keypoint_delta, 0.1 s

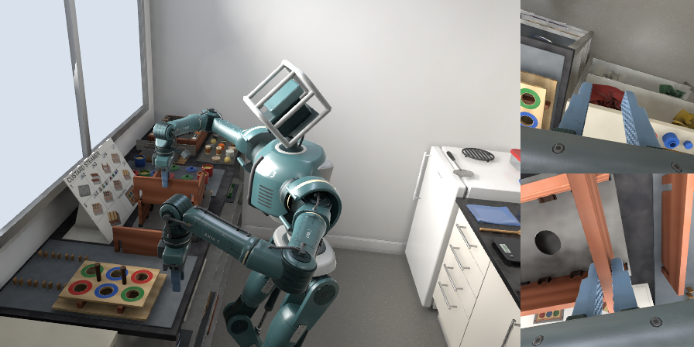R -305 796 1494, 0 100 0, -4 0 -100, 12. L -159 751 889, 0 100 0, -4 0 -100, 34. Base. Camera 1838, 3 44 90, 100 -6 0

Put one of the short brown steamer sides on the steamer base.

R500528500500500488500500512 L500500500 B500500500
